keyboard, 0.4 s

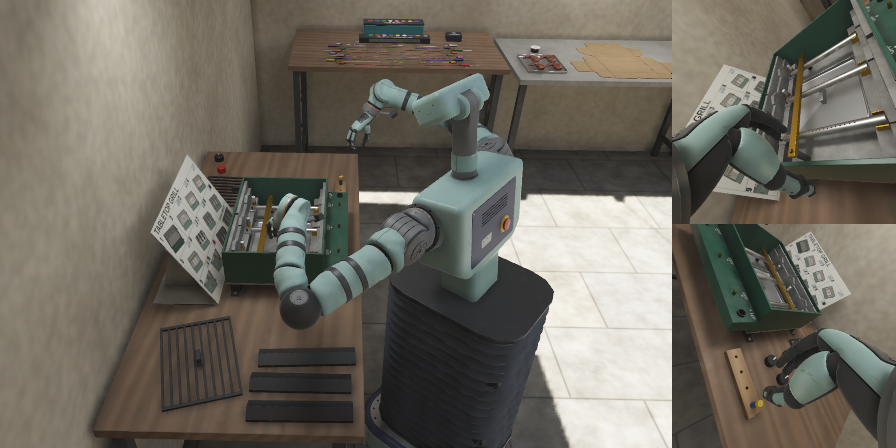R 91 964 1786, 0 100 0, -87 0 -49, 27, tips 12 20 104, 17 59 105, 3 59 105. L -147 982 1246, -2 100 4, 57 4 -82, 67, tips 12 1 105, 18 -79 106, 4 -79 105. Base. Camera 1176, 1 59 81, 100 -1 0

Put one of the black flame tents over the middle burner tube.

L> d24 f29 s83 k1 e11 x1
